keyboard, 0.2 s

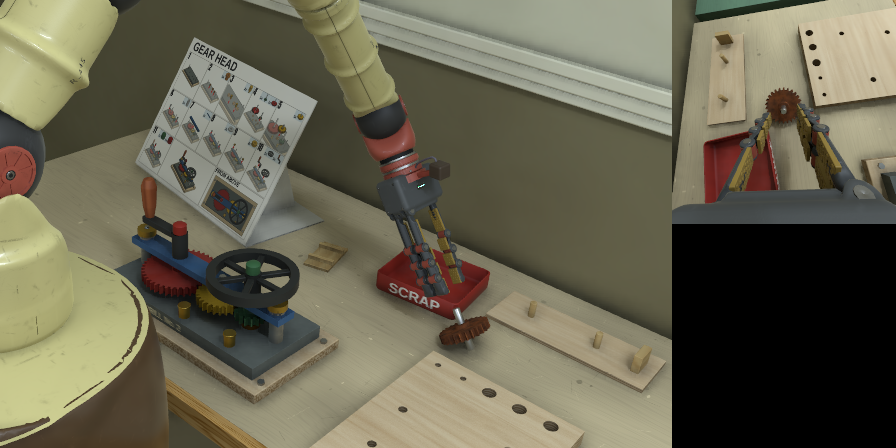R 230 716 1141, 44 81 -38, -70 5 -71, 42. Base. Camera 823, 4 48 87, 100 -8 0

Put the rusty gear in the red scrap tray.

> d3 f7 s2 k1 q1 j1 x10
